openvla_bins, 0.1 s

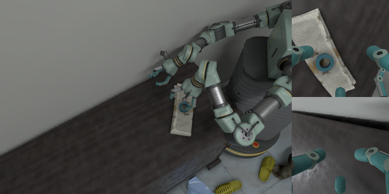R 51 -109 1211, -74 49 47, 64 28 72, 50, tips 0 -33 147, 29 16 147, -29 17 147. L 176 9 1041, -29 48 82, -95 -19 -23, 89, tips 0 52 147, 45 -26 146, -45 -26 147. Camera 1908, -9 -52 -85

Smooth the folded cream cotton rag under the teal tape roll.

done
